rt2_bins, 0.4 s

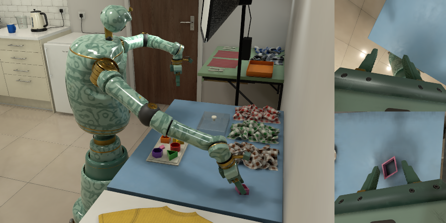R 625 -587 812, 49 -4 -87, -11 -99 -1, 55. L 441 298 935, 2 0 -100, -1 -100 0, 61. Base. Camera 294 -1613 1638, 4 90 -43, 100 -5 -2

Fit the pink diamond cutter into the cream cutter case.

0 130 128 123 128 128 128 128 128 128 128 128 128 128 114 128 128 128
